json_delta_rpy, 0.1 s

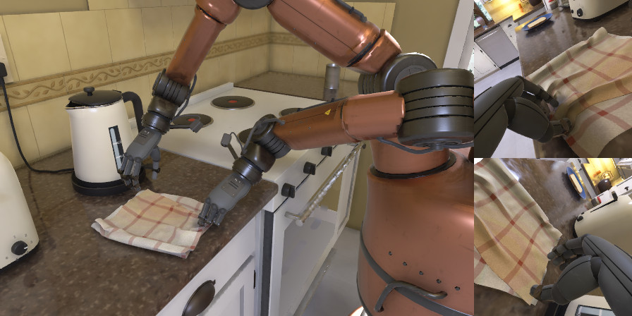R 272 -620 968, 1 -7 -100, 100 0 1, 44, tips 12 11 104, 18 67 105, 3 67 105, -11 68 102. L 268 -450 926, 4 -42 -91, -100 -5 -2, 13, tips 14 -22 104, 13 -59 105, 6 -37 61, -8 -34 55. Camera 740 -81 1353, -76 -48 -43, -53 85 0

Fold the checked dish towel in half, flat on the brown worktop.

{"left": {"position": {"x": -1.1, "y": -0.5, "z": -0.3}, "rotation": {"roll": 0.6, "pitch": 0.0, "yaw": 1.5}, "grip": 0.40, "thumb": {"thumb_x": -0.2, "thumb_y": 2.6, "thumb_z": -0.5}, "index": {"index_x": -0.1, "index_y": -2.2, "index_z": -0.4}, "middle": {"middle_x": -1.0, "middle_y": 0.2, "middle_z": 1.1}}}
